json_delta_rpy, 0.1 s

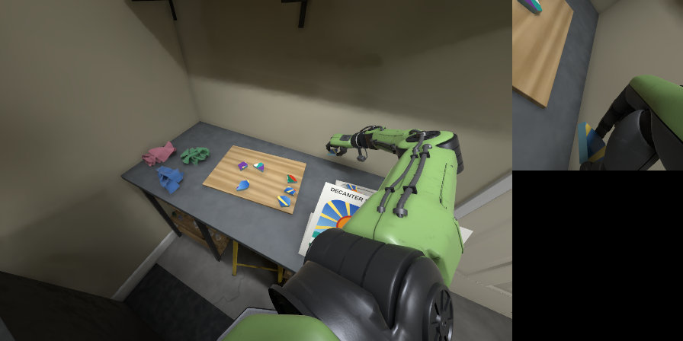R 379 -775 135, 20 -36 -91, 97 21 13, 17, tips 15 24 124, 15 68 125, 7 45 63, -10 43 56. Base. Head -40 45. Camera 125 -72 671, 54 -44 -72, -64 -77 0

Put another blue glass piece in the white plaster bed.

{"arm": {"position": {"x": -17.1, "y": 7.2, "z": -12.9}, "rotation": {"roll": 0.8, "pitch": 1.8, "yaw": 2.6}, "grip": 0.02}}
